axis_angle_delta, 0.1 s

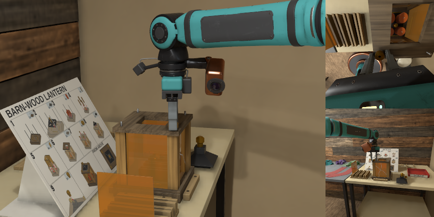R 596 -166 204, 0 0 -100, 35 -94 0, 33. Camera 160 847 518, 40 -88 -24, -91 -41 -2

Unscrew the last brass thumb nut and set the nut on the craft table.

position: 0.0 0.0 0.1; rotation: 0.01 -0.02 -1.00 10.7; gripper: 1.3
